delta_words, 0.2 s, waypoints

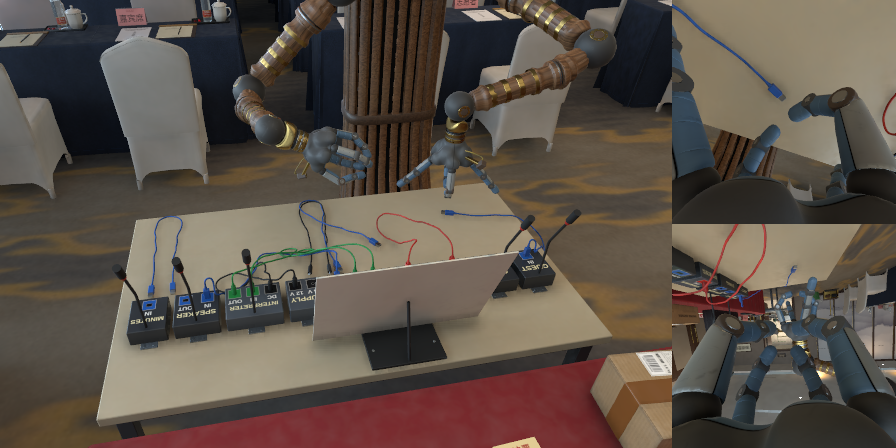R 77 741 1282, 90 42 7, 27 -70 65, 38, tips 0 -29 179, 29 0 179, 0 28 179, -29 0 179. L 347 874 1347, 0 100 -1, -14 -1 -99, 24, tips 0 22 163, 146 0 157, 0 -22 163, -145 0 159. Base. Camera 965, 0 60 80, 100 0 0

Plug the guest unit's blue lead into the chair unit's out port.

R right 0 open 1t500499500i500500500m500501500r499500500 L down 22 away 5 cw 5 open 1t500500499i500500499m500500500r499500499 B500500500
